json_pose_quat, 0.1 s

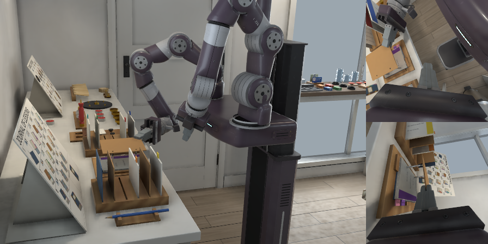R 372 -73 950, 72 69 -5, 1 6 100, 2. L 242 97 1006, 3 -52 -85, -77 54 -36, 0. Base. Camera 645 1284 1426, -30 -91 -28, -95 30 3
{"right": {"position": [0.372, -0.073, 0.950], "rotation": [0.285, 0.270, 0.672, 0.628], "gripper": 0.002}, "left": {"position": [0.242, 0.097, 1.006], "rotation": [0.103, 0.410, -0.870, 0.253], "gripper": 0.000}, "base": [0.000, 0.000, 0.000]}

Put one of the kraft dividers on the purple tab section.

{"right": {"position": [0.372, -0.073, 0.945], "gripper": 0.000}, "left": {"position": [0.242, 0.096, 1.006]}}
